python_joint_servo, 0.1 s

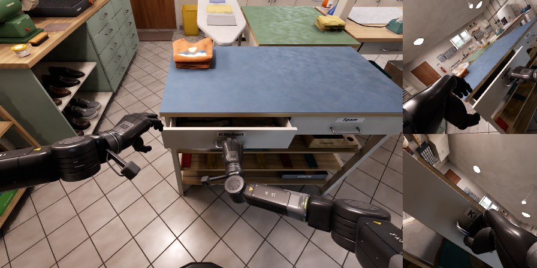R joints 42 25 -84 78 -50 -61 114, 584 -101 758, 74 -1 -67, 67 0 74, 0, tips 15 38 124, 21 50 124, 5 51 124, -13 52 122, -27 52 109. L joints 76 64 -92 132 12 -44 73, 459 141 962, 42 -21 -88, -79 40 -47, 50, tips 15 -14 124, 21 -79 125, 4 -79 125, -12 -80 122, -28 -81 109. Torso joints 298. Base. Head 0 46. Camera 90 1 1387, 67 0 -74, 0 -100 0
right.servo_j([0.740, 0.432, -1.473, 1.353, -0.876, -1.056, 1.984])
right.gripper.move(0.000)
right.move_thumb(0.015, 0.038, 0.124)
right.move_index(0.021, 0.050, 0.124)
right.move_middle(0.005, 0.051, 0.124)
right.move_ring(-0.013, 0.052, 0.122)
right.move_little(-0.027, 0.052, 0.109)
left.servo_j([1.320, 1.114, -1.601, 2.299, 0.214, -0.769, 1.281])
left.gripper.move(0.050)
left.move_thumb(0.015, -0.014, 0.124)
left.move_index(0.021, -0.079, 0.125)
left.move_middle(0.004, -0.079, 0.125)
left.move_ring(-0.012, -0.080, 0.122)
left.move_little(-0.028, -0.081, 0.109)
torso.move(0.298)
base.move(0.000, 0.000, 0.000)
head.move(-0.001, 0.799)

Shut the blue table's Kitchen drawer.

right.servo_j([0.771, 0.393, -1.453, 1.250, -0.875, -0.989, 2.018])
right.move_thumb(0.016, 0.053, 0.119)
right.move_index(0.020, 0.046, 0.123)
right.move_middle(0.005, 0.049, 0.123)
right.move_ring(-0.012, 0.049, 0.120)
right.move_little(-0.027, 0.050, 0.108)
left.move_little(-0.028, -0.082, 0.109)
